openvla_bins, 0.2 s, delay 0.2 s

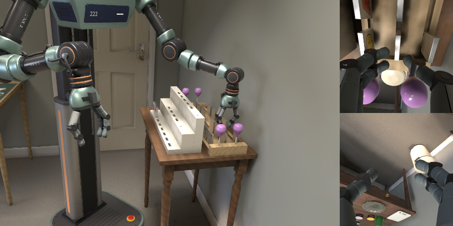R -227 68 787, 11 96 25, 57 -27 77, 56, tips 0 -37 145, 12 36 146, -12 36 146. L 265 53 1279, -9 93 37, 97 0 25, 20, tips 0 19 146, 12 -18 147, -12 -18 147. Base. Camera 630, 6 -93 -37

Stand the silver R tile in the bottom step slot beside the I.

128 129 128 128 128 128 114 128 128 128 128 128 128 128 128 128 127 140 134 126 126 127 41 128 128 128 128 128 128 128 128 128 128 128 128
